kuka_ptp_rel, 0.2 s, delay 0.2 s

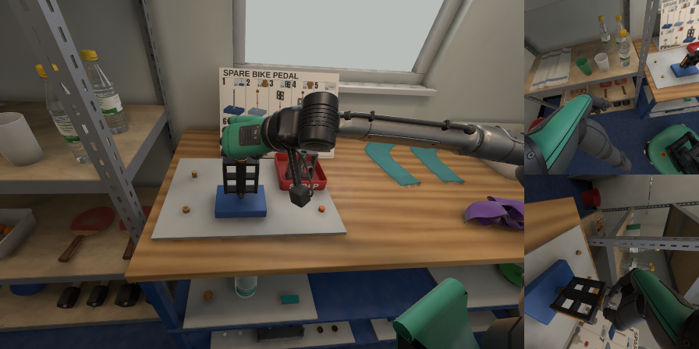R joints 112 78 -100 135 53 -46 -10, 510 -205 1023, 68 -30 -67, 41 91 0, 10, tips 13 30 124, 16 64 124, 7 45 63, -10 43 56, -22 41 51. L joints 92 71 -34 96 103 -115 32, 400 346 1209, -31 -29 -91, -95 13 29, 96, tips 15 12 123, 21 -106 124, 4 -106 125, -13 -107 122, -28 -104 102. Torso joints 228. Base. Head -28 32. Camera 141 -42 1290, 67 -40 -63, -47 -88 7

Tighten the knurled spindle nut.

R: PTP_REL {A1 -0.06, A2 -1.07, A3 0.22, A4 -0.05, A5 -1.15, A6 -2.12, A7 2.17}
R: GRIP(0.0)
